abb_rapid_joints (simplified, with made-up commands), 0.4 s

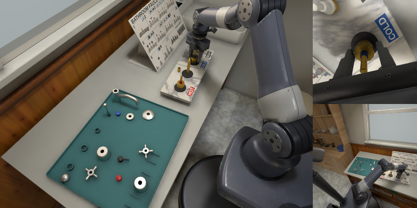R joints 42 57 60 0 62 64, 492 -384 74, 1 -1 -100, -96 26 -1, 44. Torso joints 498. Base. Camera 250 404 749, 31 -50 -81, -86 -51 -2
MoveAbsJ [41.7,56.9,60.1,0.1,62.3,63.5], v10, fine, tool0;
g_MoveTo 44.4;
Set_torso [497.5];
Set_base [0.0,0.0,0.0];

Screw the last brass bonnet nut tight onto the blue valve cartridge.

MoveAbsJ [41.6,56.9,60.0,-0.2,62.3,9.4], v10, fine, tool0;
Set_base [0.1,0.0,0.0];
